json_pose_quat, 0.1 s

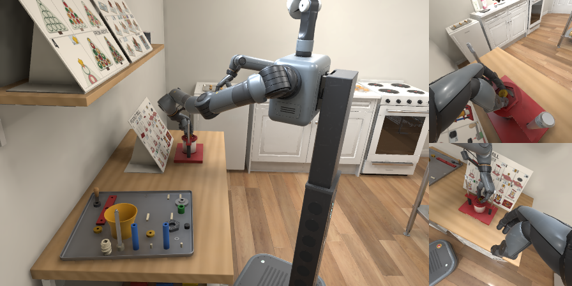R 514 -255 273, -32 13 -94, 83 51 -21, 40, tips 17 18 124, 26 75 125, 6 75 124, -15 75 121. L 603 -13 119, -37 1 -93, -22 97 9, 6, tips 18 -30 124, 25 -62 124, 6 -45 63, -14 -43 56. Base. Camera -257 1271 739, 44 -81 -40, -87 -49 3
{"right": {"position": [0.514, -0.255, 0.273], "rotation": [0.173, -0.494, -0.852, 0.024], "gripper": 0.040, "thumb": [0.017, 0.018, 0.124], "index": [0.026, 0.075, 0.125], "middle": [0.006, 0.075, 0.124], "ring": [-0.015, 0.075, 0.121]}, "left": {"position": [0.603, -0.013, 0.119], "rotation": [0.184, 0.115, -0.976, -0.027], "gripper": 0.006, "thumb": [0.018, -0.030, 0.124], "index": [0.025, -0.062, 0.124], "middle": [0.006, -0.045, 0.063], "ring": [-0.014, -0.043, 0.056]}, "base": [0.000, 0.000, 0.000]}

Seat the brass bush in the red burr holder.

{"right": {"middle": [0.006, 0.074, 0.124], "ring": [-0.015, 0.076, 0.121]}, "left": {"position": [0.602, -0.013, 0.117], "rotation": [0.184, 0.115, -0.976, -0.026], "gripper": 0.000, "thumb": [0.020, -0.043, 0.120], "index": [0.024, -0.052, 0.121], "ring": [-0.013, -0.043, 0.056]}}
